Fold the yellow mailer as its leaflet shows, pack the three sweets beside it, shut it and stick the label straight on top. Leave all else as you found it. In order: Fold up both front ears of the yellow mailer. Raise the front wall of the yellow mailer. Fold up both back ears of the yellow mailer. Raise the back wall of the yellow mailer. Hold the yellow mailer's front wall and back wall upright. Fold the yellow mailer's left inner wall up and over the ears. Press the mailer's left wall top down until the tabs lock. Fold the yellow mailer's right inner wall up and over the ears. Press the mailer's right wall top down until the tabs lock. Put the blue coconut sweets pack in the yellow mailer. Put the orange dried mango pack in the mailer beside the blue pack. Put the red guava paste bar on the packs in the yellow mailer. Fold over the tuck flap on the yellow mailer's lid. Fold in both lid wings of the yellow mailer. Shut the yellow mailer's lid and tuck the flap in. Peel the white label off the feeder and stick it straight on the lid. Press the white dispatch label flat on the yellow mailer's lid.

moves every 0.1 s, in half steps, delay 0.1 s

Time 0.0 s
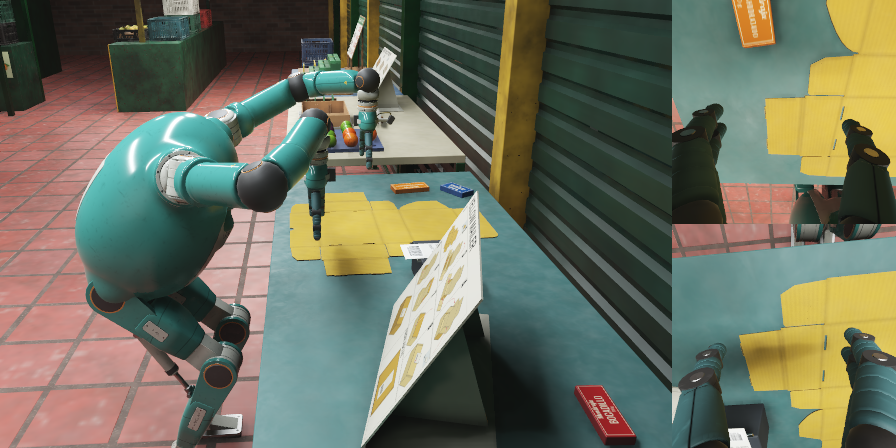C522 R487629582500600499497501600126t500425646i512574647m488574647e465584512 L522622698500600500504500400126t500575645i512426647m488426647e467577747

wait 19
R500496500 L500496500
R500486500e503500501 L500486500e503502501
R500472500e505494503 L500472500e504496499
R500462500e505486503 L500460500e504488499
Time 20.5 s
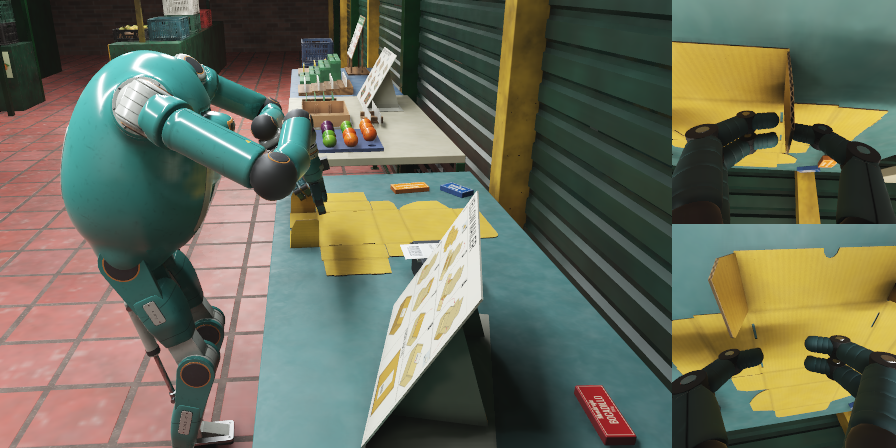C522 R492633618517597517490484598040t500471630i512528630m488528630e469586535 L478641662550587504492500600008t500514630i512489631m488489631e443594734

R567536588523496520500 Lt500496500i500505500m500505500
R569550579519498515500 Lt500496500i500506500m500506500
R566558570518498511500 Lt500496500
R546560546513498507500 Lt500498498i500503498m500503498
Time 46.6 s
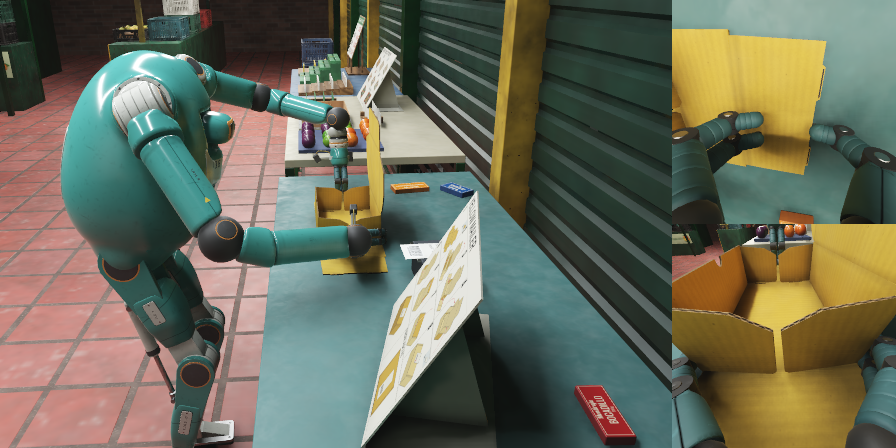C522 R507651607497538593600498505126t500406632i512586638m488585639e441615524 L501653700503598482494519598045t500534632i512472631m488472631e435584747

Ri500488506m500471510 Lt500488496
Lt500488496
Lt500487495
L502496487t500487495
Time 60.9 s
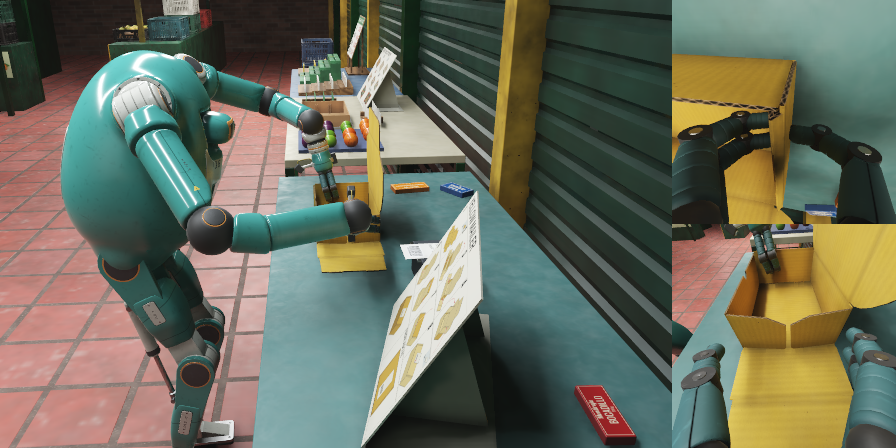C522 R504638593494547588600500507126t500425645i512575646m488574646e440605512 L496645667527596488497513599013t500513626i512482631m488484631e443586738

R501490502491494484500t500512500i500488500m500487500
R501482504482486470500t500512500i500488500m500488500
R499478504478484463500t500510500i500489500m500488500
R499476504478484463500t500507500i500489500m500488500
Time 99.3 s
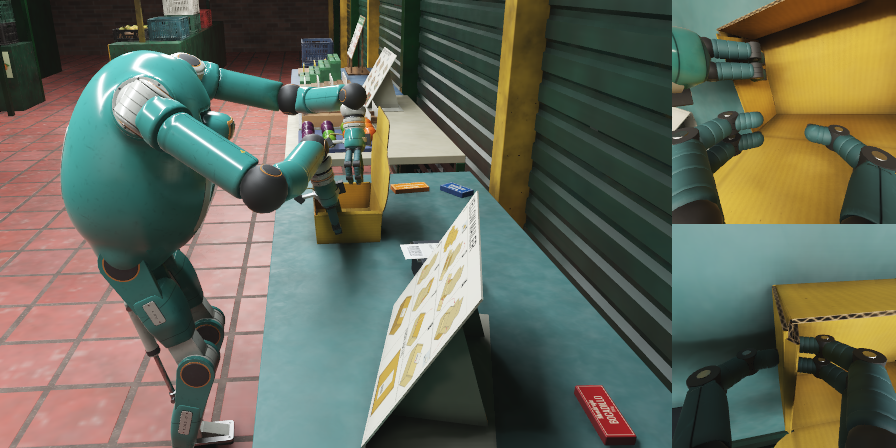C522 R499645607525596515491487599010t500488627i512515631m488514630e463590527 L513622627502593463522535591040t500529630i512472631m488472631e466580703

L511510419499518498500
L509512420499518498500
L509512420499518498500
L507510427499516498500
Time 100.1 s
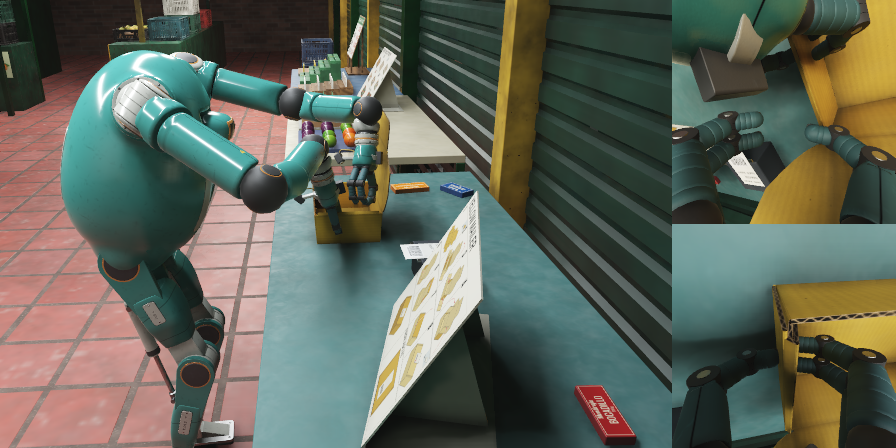C522 R499645607525596515491487599010t500488627i512515630m488514630e463590527 L516626601496593463539535585040t500529630i512472631m488472631e469577679

Rt500510496i500486491m500488492 L502516499
Rt500507498i500488493m500490493 L503530497
Rt500505499i500490494m500492494 L501532497
Rt500504500i500491495m500493495 L500524500
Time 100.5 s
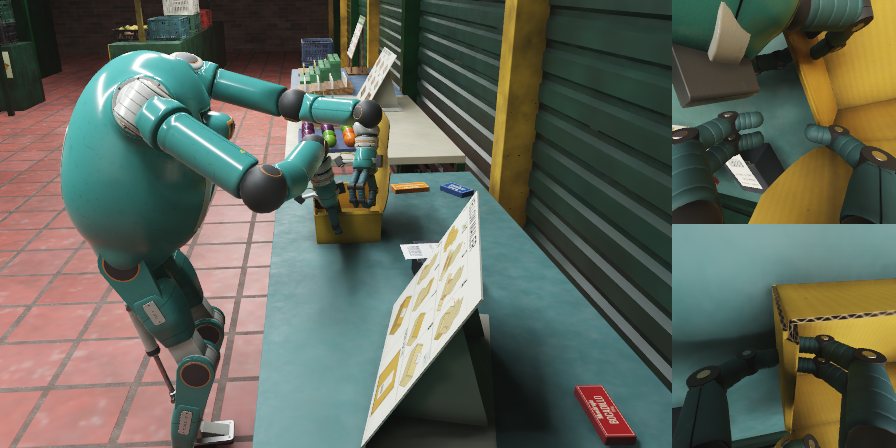C522 R499645607525596515491487599010t500487627i512515630m488514630e463590527 L516630601496593463539536585040t500529630i512472631m488472631e468580678

Rt500503500i500492495m500494496 L499520503
R500504500500500500500t500503500i500493495 L499524503t500501501
R500506500492500500500t500502500i500494496m500495497 L497530503
R500508500481500500500m500496497 L497532503t500505504
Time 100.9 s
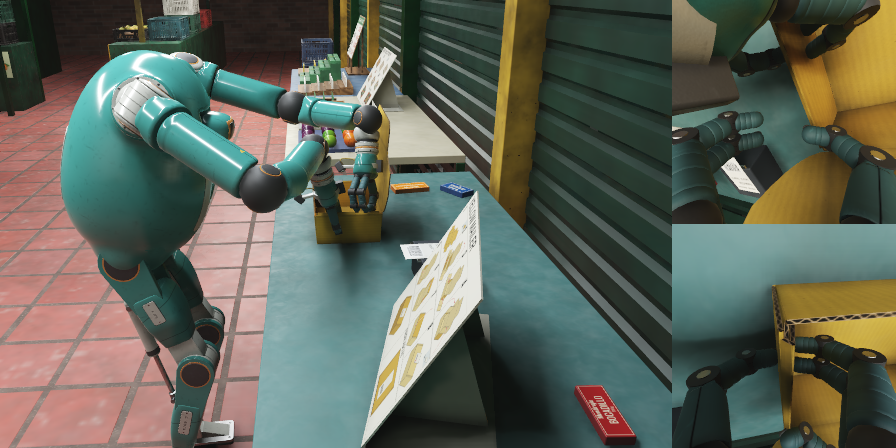C522 R499646607525596514491488599010t500486628i512514630m488513629e464590528 L517632601497593463540535585036t500525626i512472631m488472631e468580678

R501510502477500499500t500504500i500494498m500496498 L495530504t500507506
R501510502477498499500m500497499 Lt500509508
R501510502477498499500m500498500 Lt500511509
R501508502479500500500t500504499i500498500 Lt500512510
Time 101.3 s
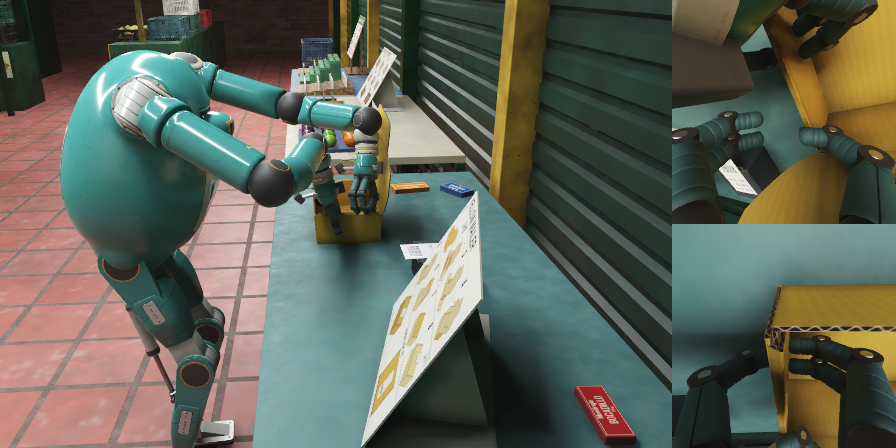C522 R499647607526596498491504599006t500487628i512511628m488510627e468589536 L517633602498593464540534585034t500523624i512472631m488472631e468581678

R501506502485500500500i500497500m500499501 L495524497t500513510
Lt500514510
Lt500515510
Lt500515510
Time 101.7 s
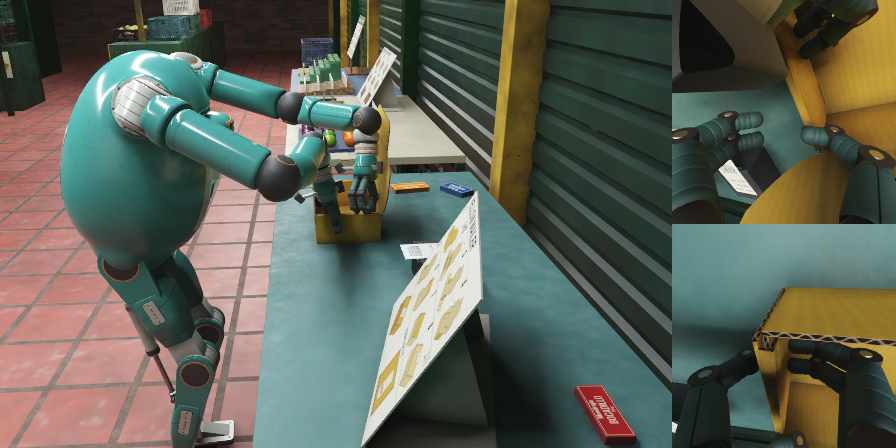C522 R499647606526596490491513599006t500487628i512512629m488510629e470589539 L517632602498593464540534585036t500525627i512472631m488472631e468580678

R504502499 Lt500516509
hold
R504502499500500500500t500505498i500495498m500498499 Lt500516509
hold
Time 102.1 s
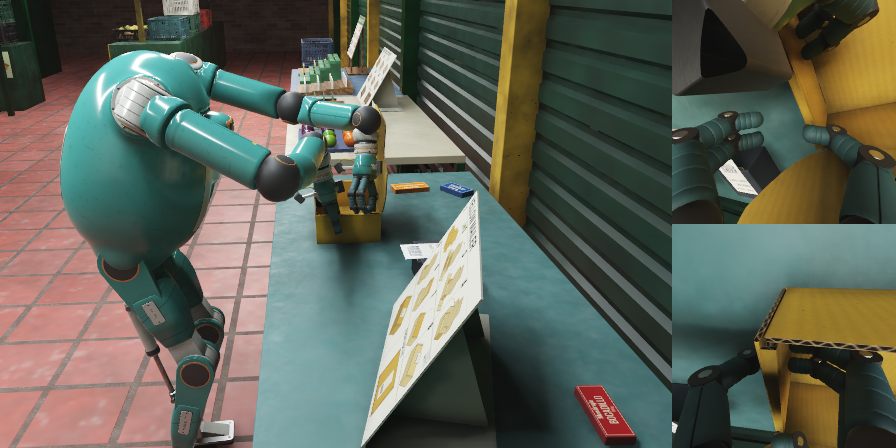C522 R499647606526596490491513599007t500488628i512512629m488511629e470589539 L517632602498593464540534585038t500527628i512472631m488472631e468580678

Lt500516508
Lt500516508
Lt500516508
Lt500517508
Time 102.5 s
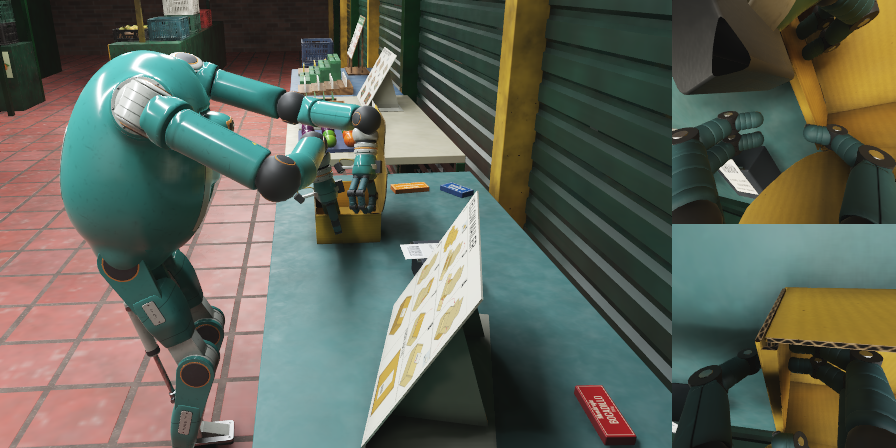C522 R499647606526596490492513599006t500488628i512512630m488511629e470589539 L516632602498593465540533586039t500528629i512472631m488472631e468580678

Ri500495498
Rt500502499i500498499m500499500
Rt500499500i500499500m500501500
Rt500498500i500502500m500502500
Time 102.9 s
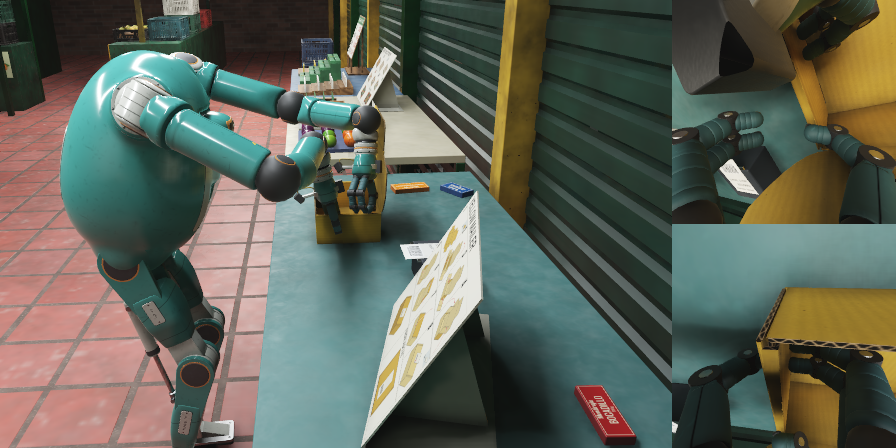C522 R499647606526596490491513599007t500488628i512512630m488511629e470589539 L516632602498593465540533586040t500529630i512472631m488472631e468580678

Rt500497500i500503500m500503500
Rt500496500i500504500m500504500
Rt500495500i500505500m500505500
Rt500495501m500505501 Lt500516507
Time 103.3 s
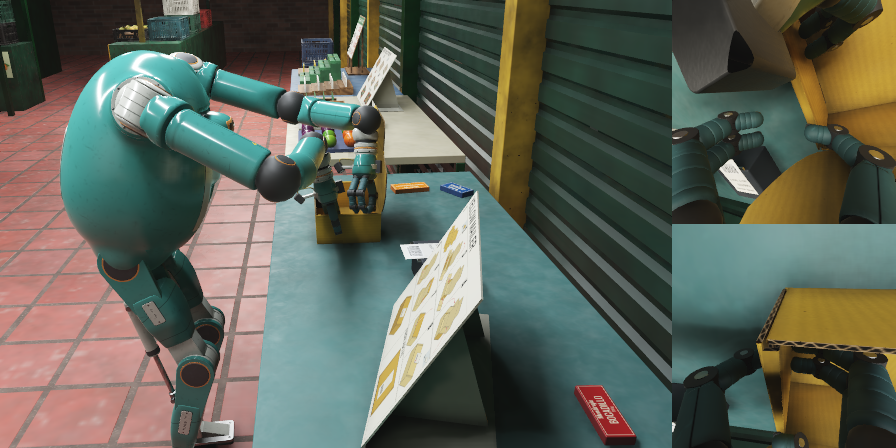C522 R499647606526596490491513599016t500483628i512516630m488515629e470589539 L516632602498594465540533586040t500529630i512472631m488472631e468580678

Ri500503501
Lt500516506
Ri500500501
R500484500505500503500t500495500i500505500m500505500 L501516502
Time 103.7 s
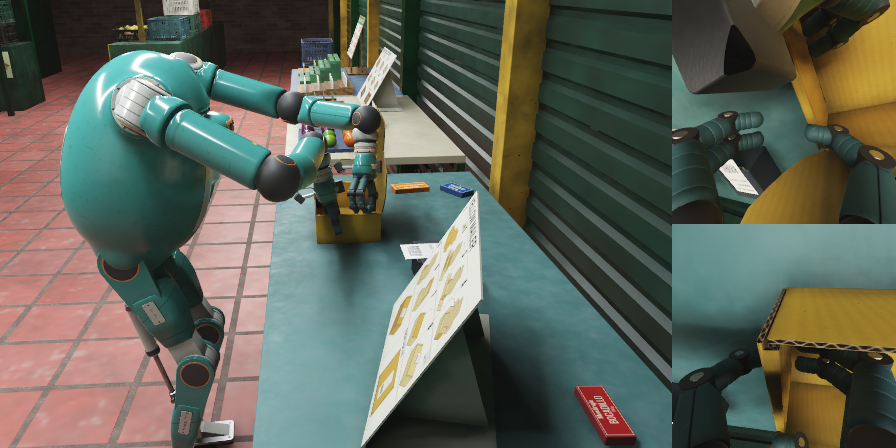C522 R499647606526596490491513599022t500480629i512519631m488518630e470589539 L516632601498593465540533586041t500530629i512472631m488472631e468580678

R496454501510502505500 L500492500t500514506
R494434495513504508500m500504500 L501474510495496504500
R493430490514506510500 L500464534494492502500t500508502
R490434476510504513500 L492466563496486501500t500493497
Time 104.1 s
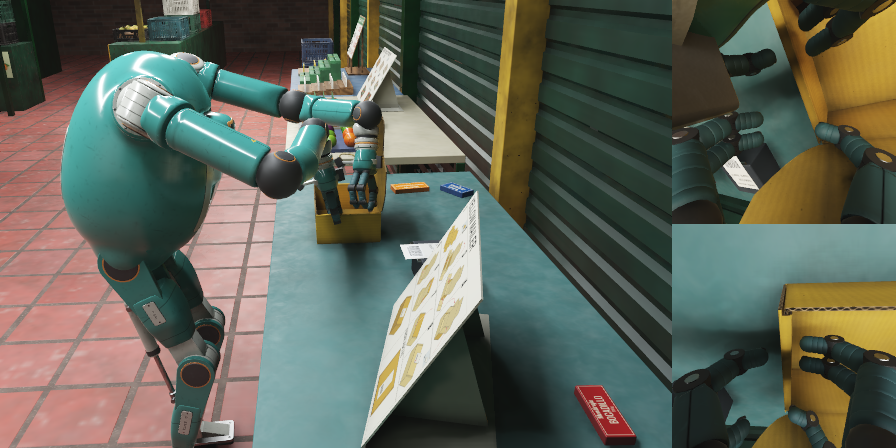C522 R498635605521598498494504600031t500475629i512524630m488523630e470584534 L516626604498593463537535586054t500543635i512472631m488472631e469579682

R491436457506502519500 L489476591499480503500t500488495
R492442435501502525500 L486486609501476504500t500488496
R493446425501500529500 L483490612505476503500t500493497
R494462439499500523500 L476492612509478503500e474494598
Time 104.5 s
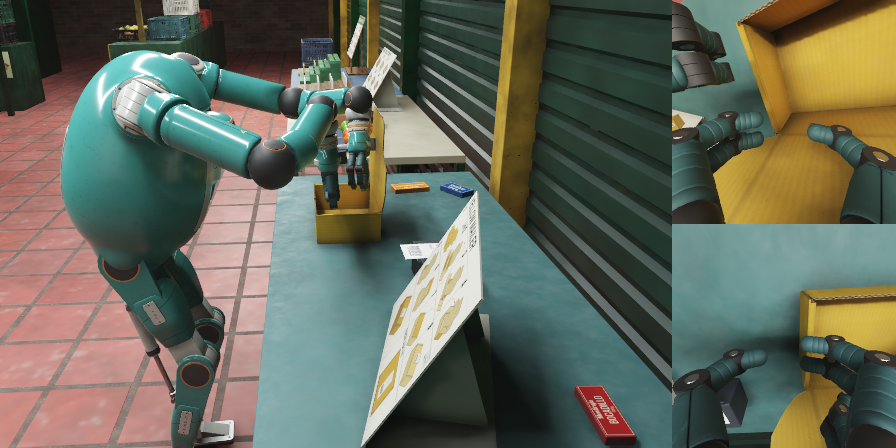C522 R496621593505600501494500600031t500475629i512524630m488523630e467576524 L513622626503593464521534591041t500530630i512472631m488472631e466581704

R497484471 L471492609512480505500
L466496607516482505500
L462498602523486507500
R500504500 L459498598526486509500
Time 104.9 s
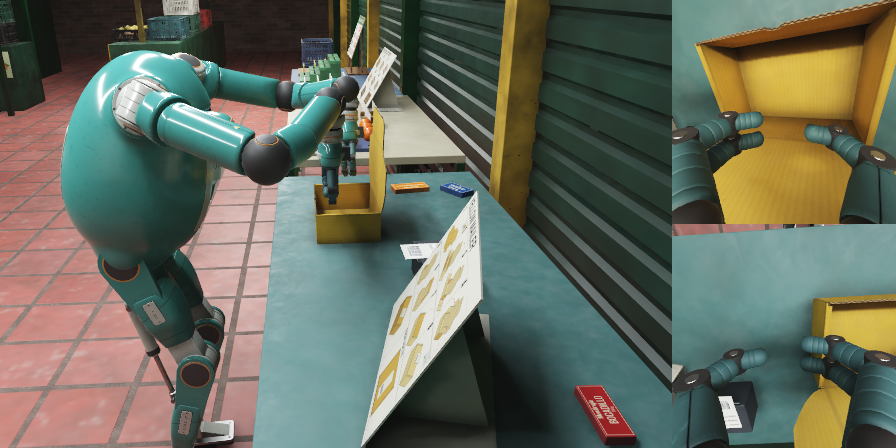C522 R495619590501600500495500600031t500475629i512524630m488523630e466574522 L506620649505597476508523597040t500529629i512472631m488472631e459578722

L457498597526486509500
L456500600528488508500
L456500600528488508500
L468500573521490506500
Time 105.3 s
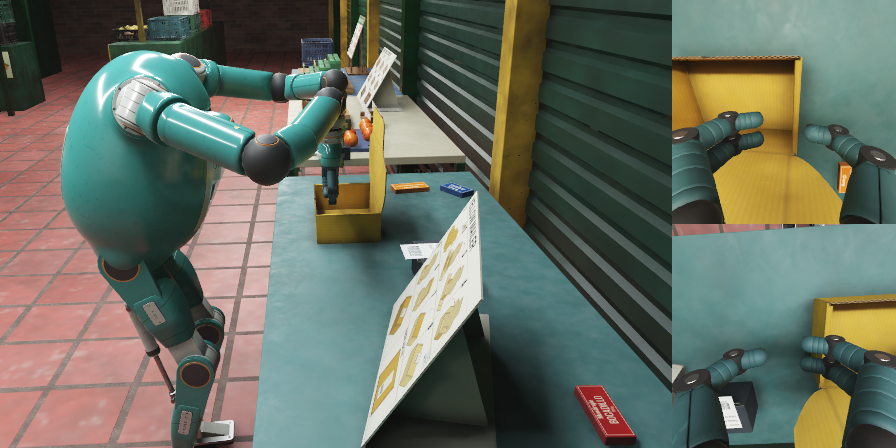C522 R495619589501600500495500600031t500475629i512524630m488523630e466574522 L497619671501600496497504600040t500529629i512472631m488472631e453573733

L487500531
hold
hold
L500502500
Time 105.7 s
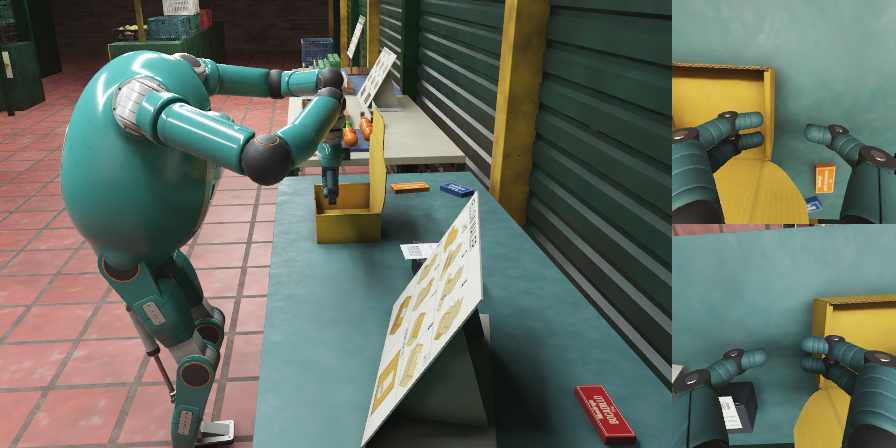C522 R495619589500600500495500600031t500475629i512524630m488523630e466574522 L495619675500600500495500600040t500529629i512472631m488472631e452572735

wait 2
R498504501 L500502500
hold
L498502501
hold
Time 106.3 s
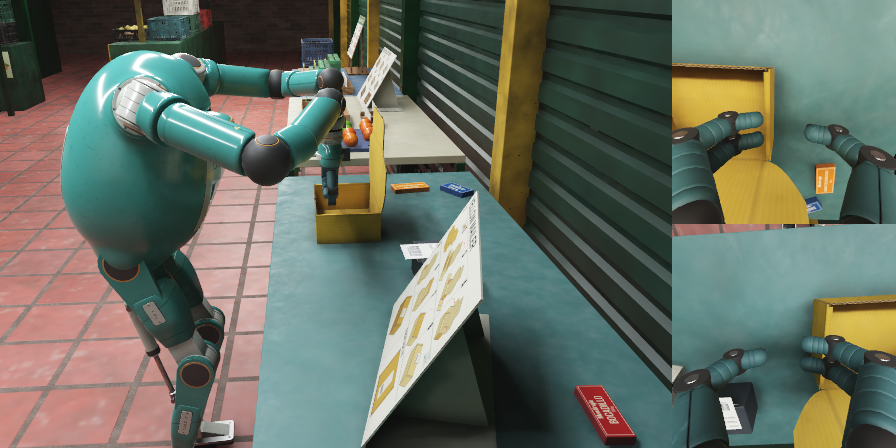C522 R495620589500600500495500600031t500475629i512524630m488523630e466574522 L495619675500600500495500600040t500529629i512472631m488472631e452572735

L500502500
hold
Lt500506506i500494506m500494506
Lt500520515i500479515m500479515
Lt500536516i500468515m500468515
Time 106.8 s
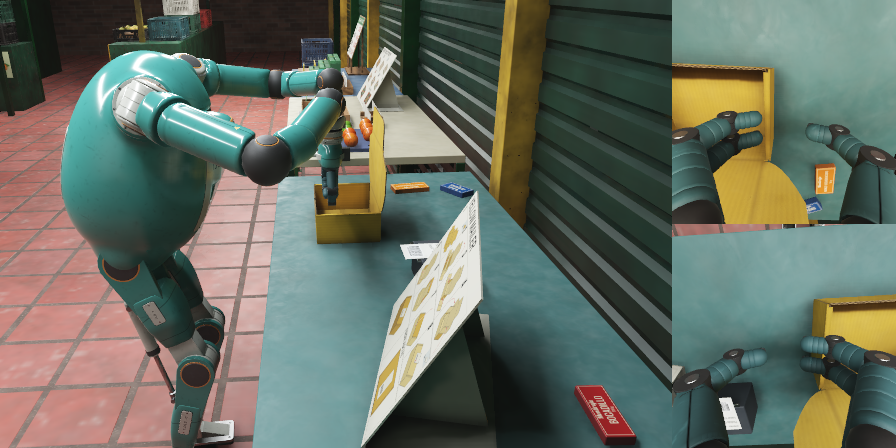C522 R495620589500600500495500600031t500475629i512524630m488523630e466574522 L495619675500600500495500600056t500537637i512464639m488464638e451572735

Lt500533510i500466509m500466509
Lt500522502
Lt500513498i500487499m500487499
Li500494499m500494499
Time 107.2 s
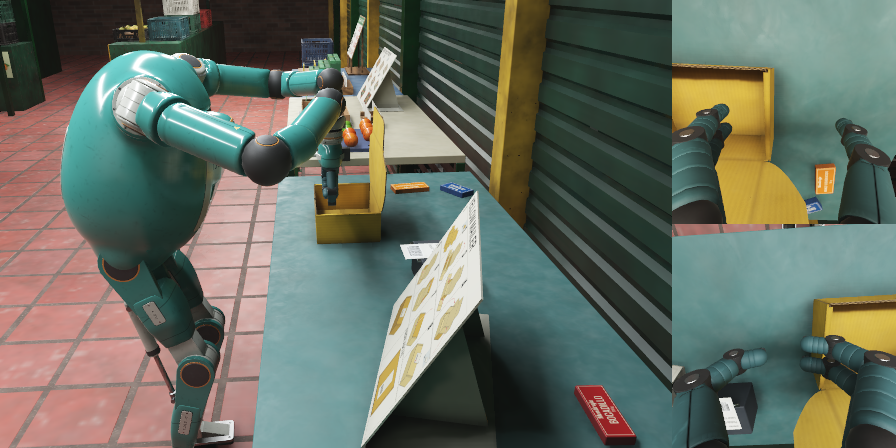C522 R495620589500600500495500600031t500475629i512524630m488523630e466574522 L495620675500600500495500600123t500570647i512430647m488431647e451572735

hold
Rt500500501i500501501m500501501
Rt500493507i500507507m500507507
Rt500478515i500523515m500523515
